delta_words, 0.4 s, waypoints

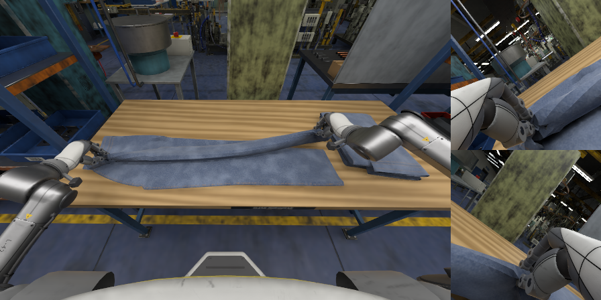R 389 422 480, 0 86 50, 0 -50 86, 0, tips 17 40 134, 25 54 136, 7 54 136, -11 52 132. L -490 467 380, 1 87 50, 0 50 -87, 0, tips 18 -45 133, 26 -56 136, 5 -53 135, -11 -51 132. Base. Head 0 49. Camera 525, 0 75 66, 100 0 0

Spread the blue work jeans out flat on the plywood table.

R down 12 near 36 tipaway 0t506543475i492473485m499486491 L left 1 tipaway 0t506460476i491529485m500513492 B500500500 E500500
